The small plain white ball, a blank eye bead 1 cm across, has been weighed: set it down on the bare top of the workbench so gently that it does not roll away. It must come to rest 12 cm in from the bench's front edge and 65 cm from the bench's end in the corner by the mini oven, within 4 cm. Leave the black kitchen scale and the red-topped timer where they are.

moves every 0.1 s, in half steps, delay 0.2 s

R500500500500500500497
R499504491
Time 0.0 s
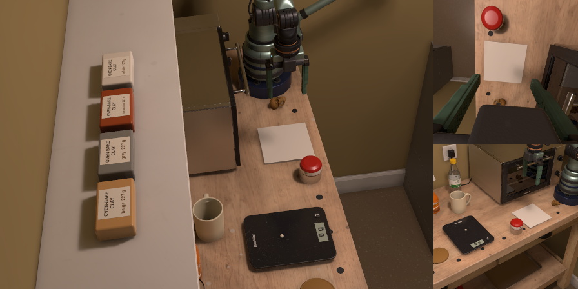C545 R524782578500600500401500489080

R496508477498500499492
R493516457496502499500
R491524439496502500492
R489532421494502500500
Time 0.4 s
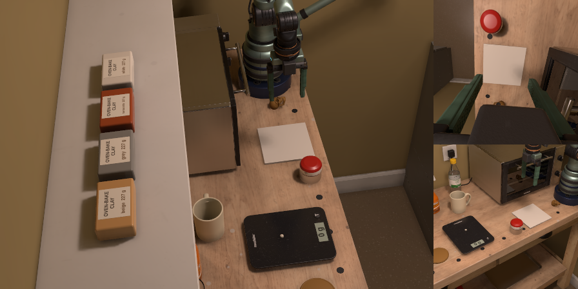C545 R524784573500600499401500490072

R487536410492502499492
R488540403492502499500
R487542401492504499492
R487542401492504499500
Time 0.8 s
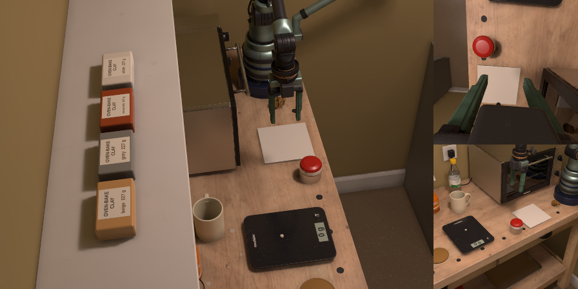C545 R521791555500600495400500491056

R487544401489502500493
R486546403489502500500
R485548404489504500492
R486552407492504499500
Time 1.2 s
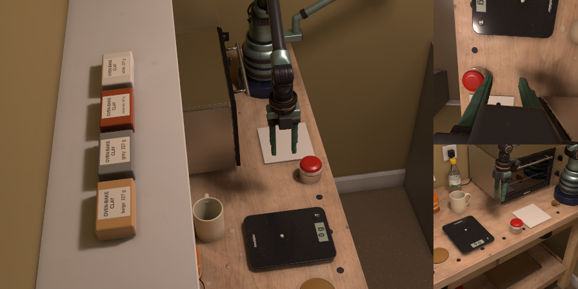C545 R519800537501600490400500493041

R488554408492502499497
R489558410489502500500
R490564413489504500500
R492564426492504499500
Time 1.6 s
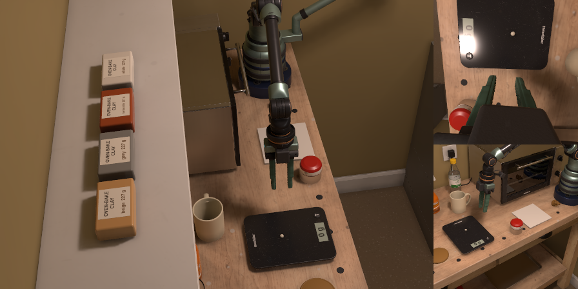C545 R517811517500599485400500495030

R492562441492502499500
R494552459
R499540476496502500500
R501522487
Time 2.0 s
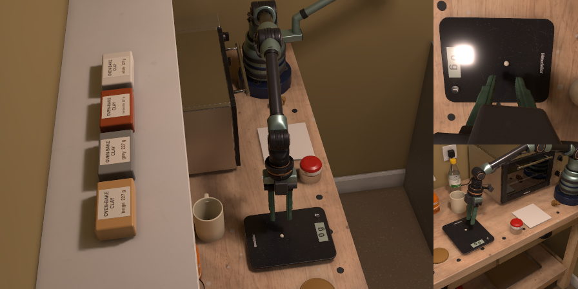C545 R515824503500598480400500497030

R500508494
R501502498498500499500
hold
hold
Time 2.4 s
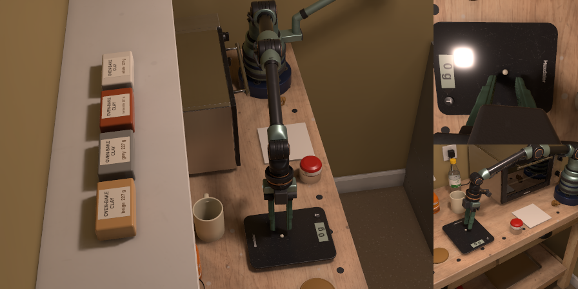C545 R515828501500598479400500498030

R500502500
R501510492498498499500
R501520485496498500500
R501522485
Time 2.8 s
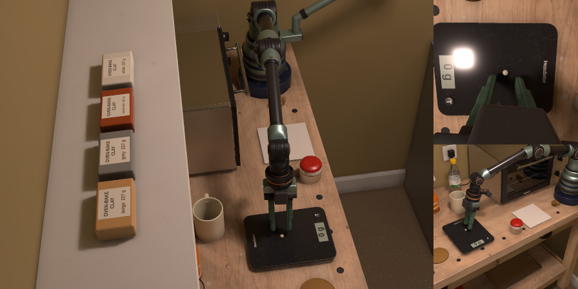C545 R515829501500598478400500498030

R502518490
R500512494498500499500
R501506496
hold
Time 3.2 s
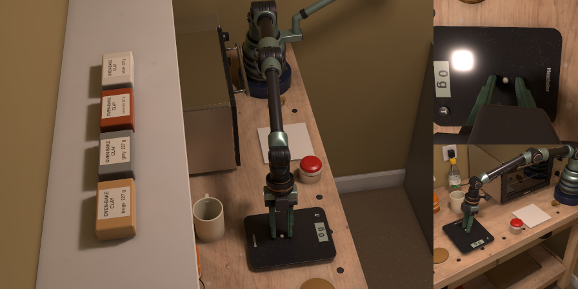C545 R516833498501597477400500497030

R500500500
R500500500500500500470
hold
hold
hold
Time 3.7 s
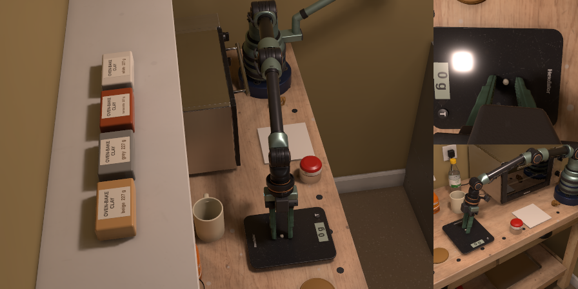C545 R516833498501597476400500497030

hold
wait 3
R500490506
R502482516
R505480532
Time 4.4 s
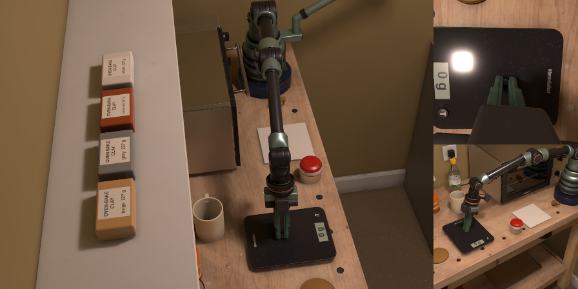C545 R516833498501597476400500497009

R508482546
R509486561500498500500
R512490575
R514494587502496501500
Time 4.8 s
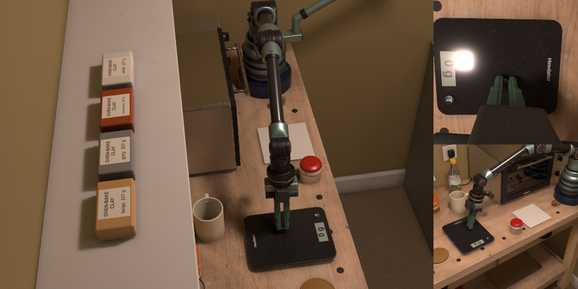C545 R516829504501597475400500497009

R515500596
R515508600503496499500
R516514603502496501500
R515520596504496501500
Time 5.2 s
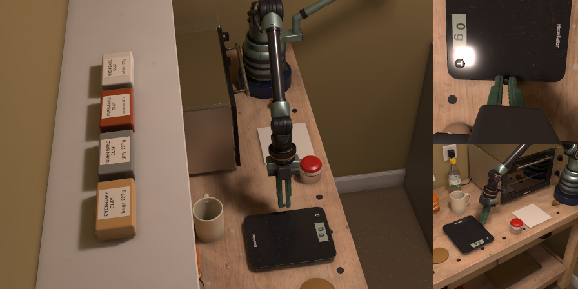C545 R519828521501597475400500495009

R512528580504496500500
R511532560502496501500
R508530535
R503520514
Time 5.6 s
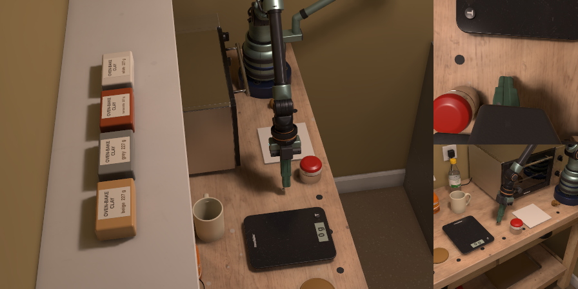C545 R522831541502597475400500492000

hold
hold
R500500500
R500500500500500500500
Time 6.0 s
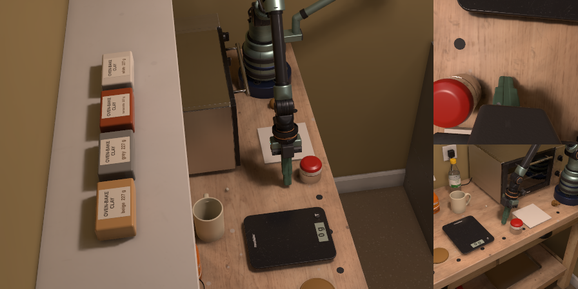C545 R522836546502597475400500491000

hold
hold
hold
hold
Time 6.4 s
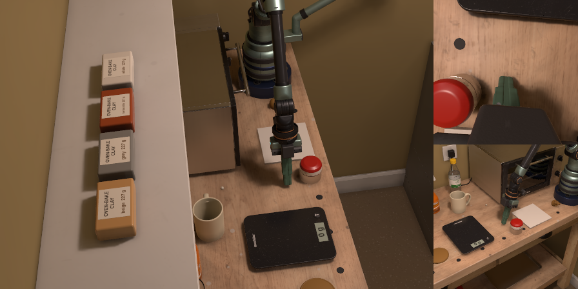C545 R522836546502597475400500491000

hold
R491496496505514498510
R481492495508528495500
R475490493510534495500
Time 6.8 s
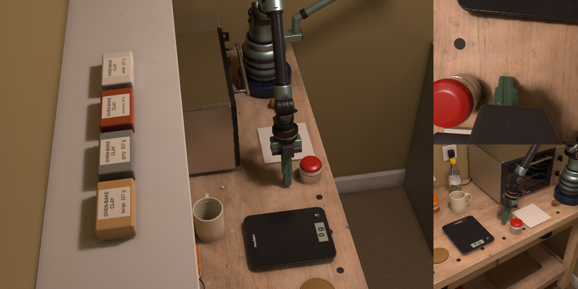C545 R522836546502597475400500491000

R472490494512534496507
R466492493512534496500
R462492494510534495504
R459492495510534497500
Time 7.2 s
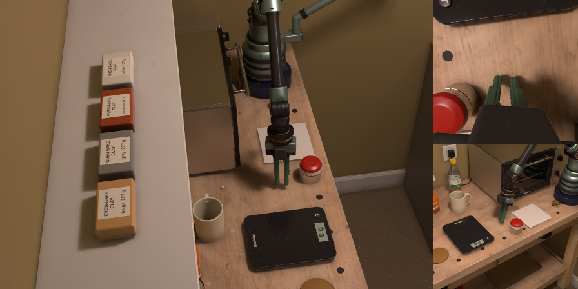C545 R518834544501598483401503514013

R455492496511534498505
R450494496511534498500
R448494497511534498500
R444496500511536498500
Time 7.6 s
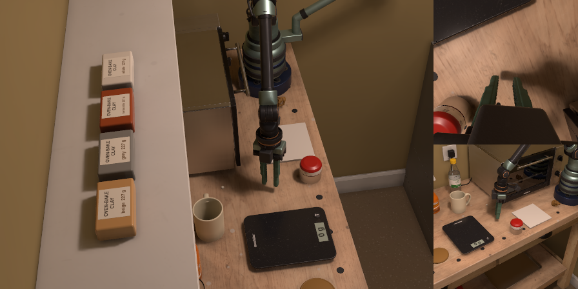C545 R509832543500600491408503538022

R444498502510536497500
R443502504509534499500
R444504506511534498500
R445504509511534498500
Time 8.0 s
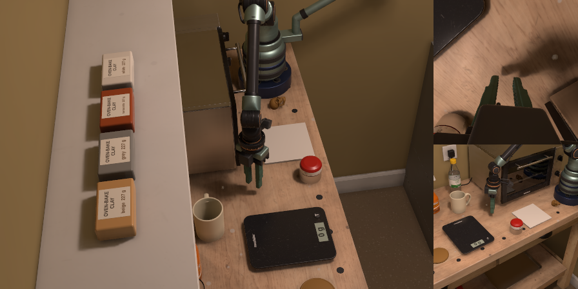C545 R498831543500600499421501561022

R447504510511534500500
R451506509511534500500
R460508510511532500500
R470508510509526499500
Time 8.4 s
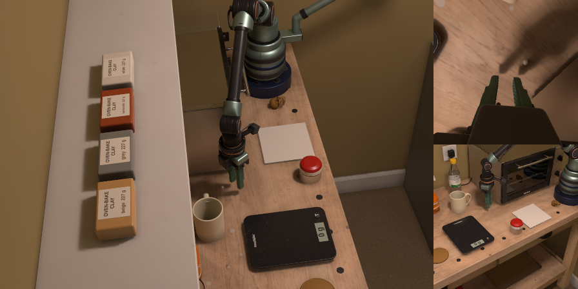C545 R484832544502600508441495581022

R477506509506518500500
R490502505502510501500
R497500501
R501500498500500500500
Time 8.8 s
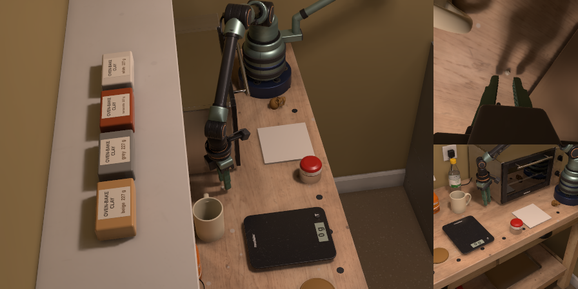C545 R478834546504599513456490589022

hold
hold
hold
R498504499
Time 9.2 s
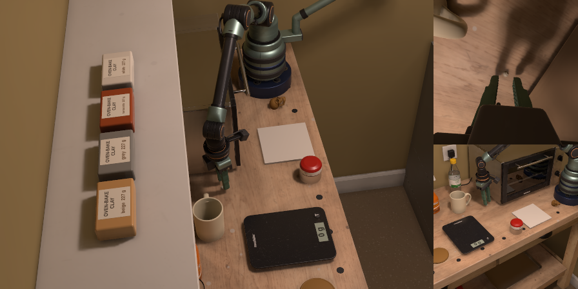C545 R478834546504599513457490590022

R496508499
R496512500
R496512500500502500500
R496512499
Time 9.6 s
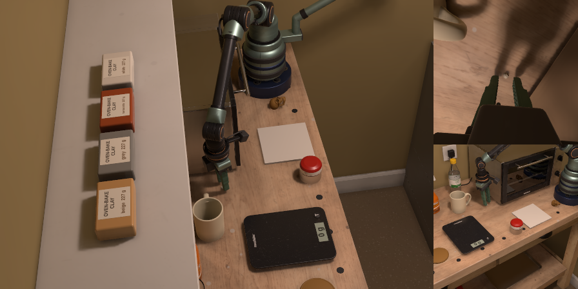C545 R478835546504599513457490589022

R498510499
R500508500
R500506500
R500506500
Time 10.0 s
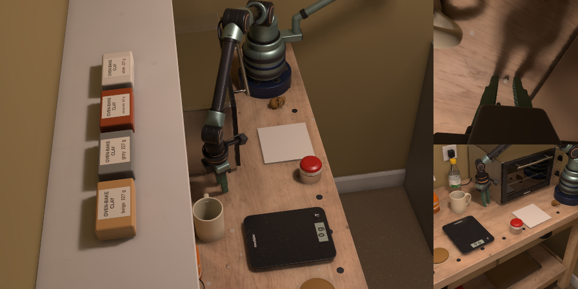C545 R477837546504599513457490590022

R500506500
R500500500
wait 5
R500500500500500500478
hold
hold
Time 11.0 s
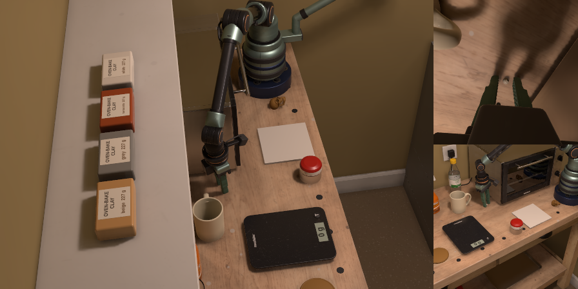C545 R477838546504599513457490590022

hold
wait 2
R508492501500498500500
R521484502500496500500
R539482500500492500500
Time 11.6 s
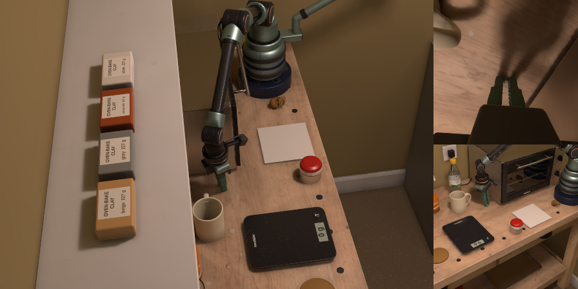C545 R477838546504599513457490590009

R555486502500486500500
R574488503500482500500
R585490502500480500500
R589494502500478500500
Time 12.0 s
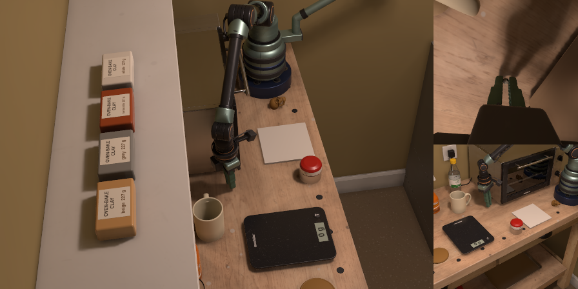C545 R485834546503599513452490587009

R589498502500478500500
R591502503500476500500
R587504501500478500500
R574506503500480500500
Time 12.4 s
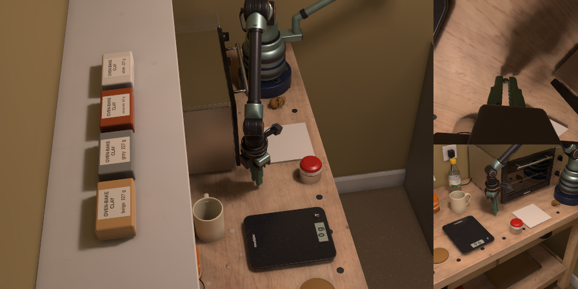C545 R504833547501599513439490579009

R559510503500484500500
R540512502500490500500
R523514500500494500500
R511508500
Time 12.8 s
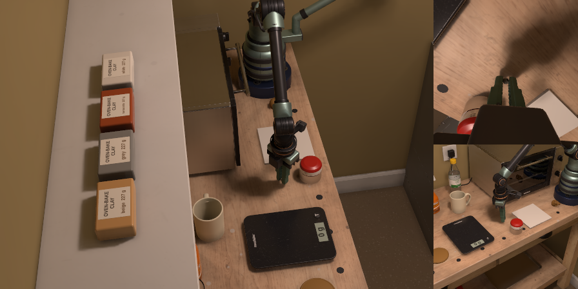C545 R520834548499599513428490569009

hold
hold
hold
R500502500
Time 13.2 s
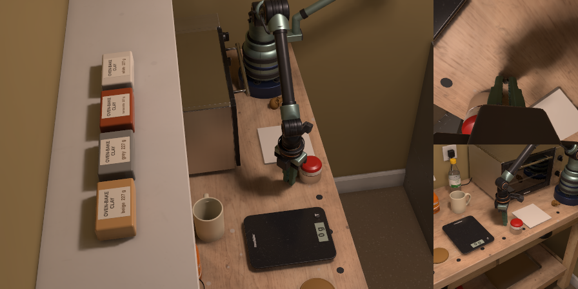C545 R524836548499599513426490567009

R500504500
R500506500
R500508500
R500508500
R500508500
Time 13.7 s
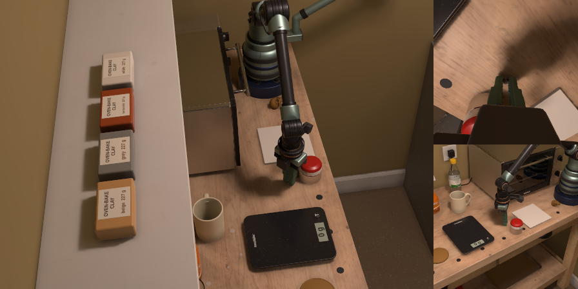C545 R524837548499599513426490567009

R500506500
R500500500
hold
hold
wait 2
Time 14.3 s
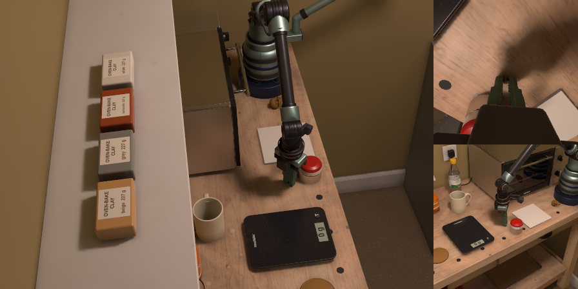C545 R524838548499599513426490567009

hold
R500500500500500500510
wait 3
R500496500500500500503
R500488500
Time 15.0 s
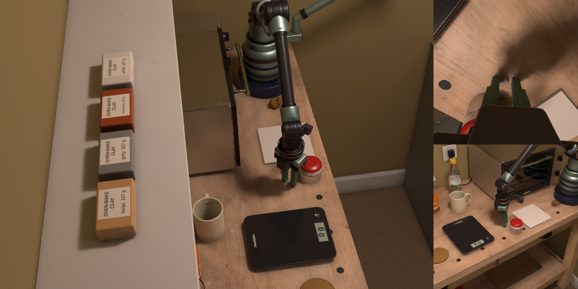C545 R524838548499599513426490567019

R501472498
R501450496
R500428494500500500504
R500412494
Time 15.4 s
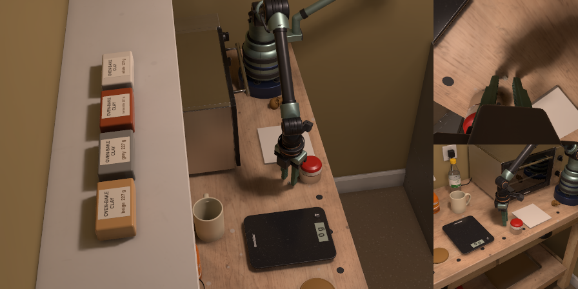C545 R524833547499599513426490567022

R500412494500500500520
R500428496
R501454496
R501480498
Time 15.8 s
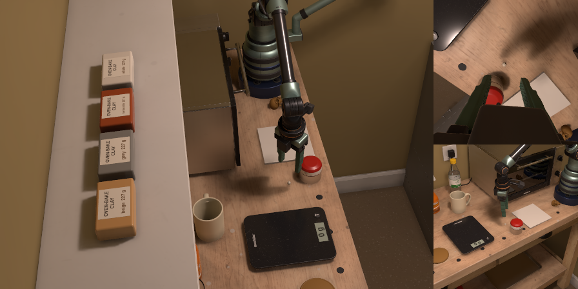C545 R524816546499599513426490567046

hold
hold
hold
hold
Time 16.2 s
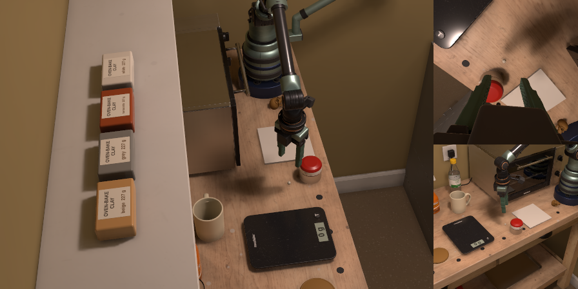C545 R524812546499599513426490567046

hold
hold
hold
hold
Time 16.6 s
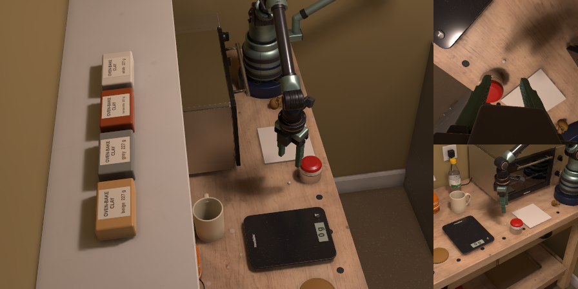C545 R524812546499599513426490567046

hold
hold
hold
hold
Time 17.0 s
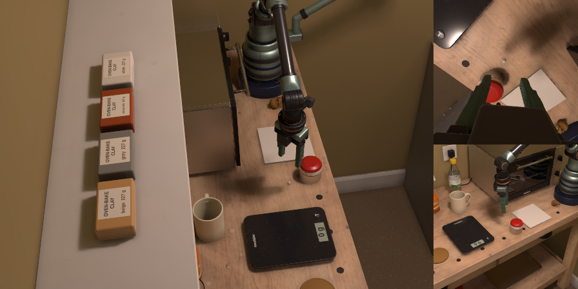C545 R524812546499599513426490567046

done
